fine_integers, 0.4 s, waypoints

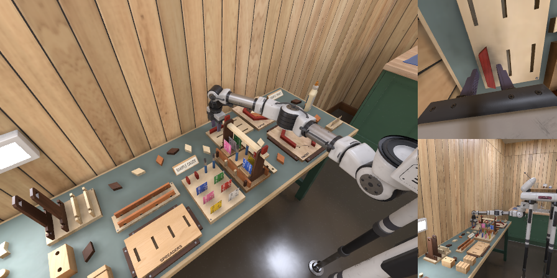R 935 83 38, 0 0 -100, -100 0 0, 40. Base. Camera 258 570 809, 58 -37 -72, -57 -82 -4
93459,8331,3802,22166,-22241,3,3990,0,0,0

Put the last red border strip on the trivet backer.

93460,8349,3922,22166,-22244,-5,990,-9,6,0
